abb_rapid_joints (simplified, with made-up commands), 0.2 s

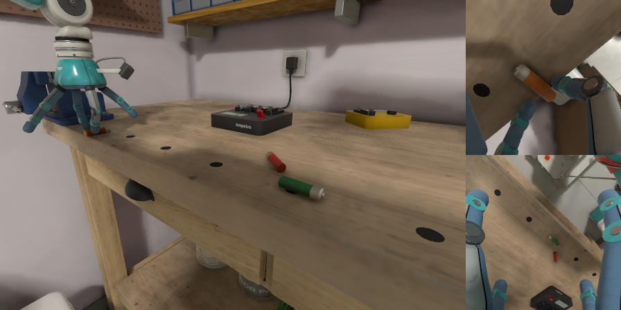R joints 127 31 -66 94 127 -98 7, 289 24 1151, 0 0 -100, 0 100 0, 126, tips 0 -73 123, 72 0 123, 0 72 123, -72 0 123. L joints 42 116 -59 105 -69 68 -87, 315 591 900, -1 0 -100, 2 -100 0, 27, tips 0 20 123, 96 0 109, 0 -20 123, -96 0 108. Torso joints 374. Head 41 20. Camera 148 61 1006, 71 62 -34, 65 -76 0
T_ROB_R: MoveAbsJ [126.9,30.8,-66.1,93.8,127.1,-97.7,6.7], v10, fine, tool0;
T_ROB_R: g_MoveTo 126.1;
T_ROB_R: Set_thumb [0.0,-72.5,123.2];
T_ROB_R: Set_index [72.4,0.0,123.3];
T_ROB_R: Set_middle [0.0,72.4,123.3];
T_ROB_R: Set_ring [-72.4,0.0,123.3];
T_ROB_L: MoveAbsJ [41.8,116.5,-59.3,104.9,-69.4,67.8,-87.5], v10, fine, tool0;
T_ROB_L: g_MoveTo 26.9;
T_ROB_L: Set_thumb [0.0,20.4,123.3];
T_ROB_L: Set_index [95.7,0.0,108.6];
T_ROB_L: Set_middle [0.0,-19.9,123.1];
T_ROB_L: Set_ring [-96.3,0.0,108.3];
Set_torso [374.1];
Set_head [40.9,19.6];

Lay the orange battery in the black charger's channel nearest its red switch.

T_ROB_L: MoveAbsJ [41.1,115.8,-59.8,104.8,-70.0,66.7,-87.5], v50, fine, tool0;
T_ROB_L: g_MoveTo 26.8;
T_ROB_L: Set_thumb [0.0,20.3,123.8];
T_ROB_L: Set_index [95.2,0.0,108.9];
T_ROB_L: Set_middle [0.0,-20.1,123.1];
T_ROB_L: Set_ring [-96.4,0.0,108.2];
